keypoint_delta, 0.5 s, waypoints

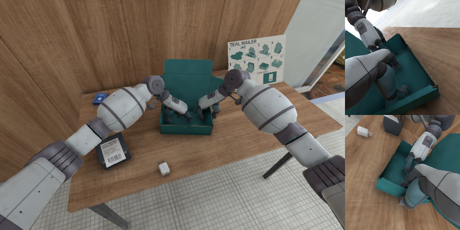R 183 616 547, 12 99 -1, -98 12 14, 23, tips 22 38 152, 30 79 154, 6 82 153. L 28 639 538, 1 100 2, -100 1 5, 39, tips 22 -19 141, 22 -102 143, 8 -54 93. Base. Head 2 48. Camera 1451, 0 74 68, 100 0 0

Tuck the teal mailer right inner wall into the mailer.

R511501499464506505500498499t502514497i500487497m500493499 L500518499502499498490501498t501500501i501512500m500500500 B500500500
